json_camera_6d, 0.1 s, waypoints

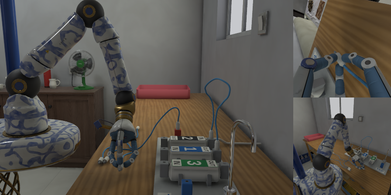R -78 202 804, 0 78 -63, 8 63 77, 14, tips 0 -20 147, 12 0 145, -14 1 145. Base. Camera 384, -1 -98 -17
{"arm": {"position": [-0.078, 0.202, 0.804], "rotation": [-0.997, 0.051, 0.065, 0.082, 0.627, 0.775], "gripper": 0.014, "thumb": [0.000, -0.020, 0.147], "index": [0.012, 0.000, 0.145], "middle": [-0.014, 0.001, 0.145]}, "base": [0.000, 0.000, 0.000]}

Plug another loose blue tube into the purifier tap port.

{"arm": {"position": [-0.070, 0.140, 0.747], "rotation": [-0.970, 0.093, 0.224, 0.242, 0.295, 0.924], "gripper": 0.000, "thumb": [0.000, -0.020, 0.147], "index": [-0.008, -0.002, 0.134], "middle": [0.006, -0.002, 0.135]}, "base": [0.000, 0.000, 0.000]}
